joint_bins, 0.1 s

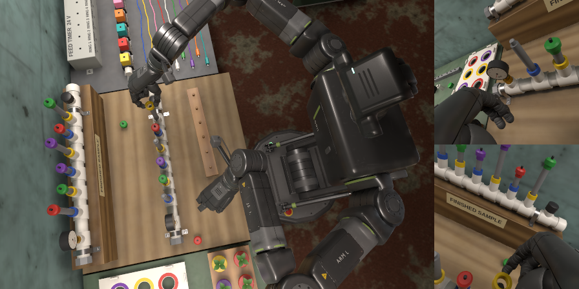R joints 116 52 -92 97 84 -63 54, 596 -199 180, 0 30 -95, 100 0 0, 11, tips 16 28 124, 15 66 125, 7 44 66, -10 42 59, -21 41 53. L joints 120 28 -101 121 74 -99 120, 456 100 111, 0 0 -100, -86 -50 0, 40, tips 15 -19 124, 24 -74 125, 6 -75 126, -10 -40 66, -21 -39 59. Torso joints 180. Base. Camera 464 193 991, -6 -27 -96, -98 19 0

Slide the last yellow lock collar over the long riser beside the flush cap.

125 129 128 129 126 130 129 0 128 128 128 128 128 128 128 128 128 128 128 128 128 128 128 128 128 128 128 128 128 128 107 128 128 128 128 128 128 128 128 128 128 128 128 128 128 128 128 128 128 128
